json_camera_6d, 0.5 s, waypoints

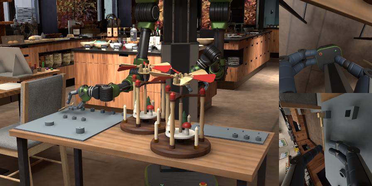R -385 64 2086, -75 54 38, 56 83 -6, 15, tips 0 -17 145, 12 15 146, -12 15 147. L 313 -1 2067, -8 99 7, -96 -9 28, 40, tips 0 29 129, 12 -28 131, -12 -28 130. Base. Camera 539, -1 -98 -21
{"right": {"position": [-0.385, 0.064, 2.086], "rotation": [0.346, -0.172, 0.922, 0.560, 0.826, -0.056], "gripper": 0.015, "thumb": [0.000, -0.017, 0.145], "index": [0.012, 0.015, 0.146], "middle": [-0.012, 0.015, 0.147]}, "left": {"position": [0.313, -0.001, 2.067], "rotation": [-0.281, 0.047, -0.959, -0.957, -0.094, 0.276], "gripper": 0.040, "thumb": [0.000, 0.029, 0.129], "index": [0.012, -0.028, 0.131], "middle": [-0.012, -0.028, 0.130]}, "base": [0.000, 0.000, 0.000]}

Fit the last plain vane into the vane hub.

{"right": {"position": [-0.410, 0.077, 2.098], "rotation": [0.355, -0.156, 0.922, 0.564, 0.822, -0.078], "gripper": 0.015, "thumb": [0.000, -0.017, 0.145], "index": [0.012, 0.015, 0.146], "middle": [-0.012, 0.014, 0.146]}, "left": {"position": [0.313, -0.001, 2.067], "rotation": [-0.281, 0.046, -0.959, -0.957, -0.094, 0.276], "gripper": 0.040, "thumb": [0.000, 0.029, 0.129], "index": [0.012, -0.028, 0.131], "middle": [-0.012, -0.028, 0.130]}, "base": [0.000, 0.000, 0.000]}
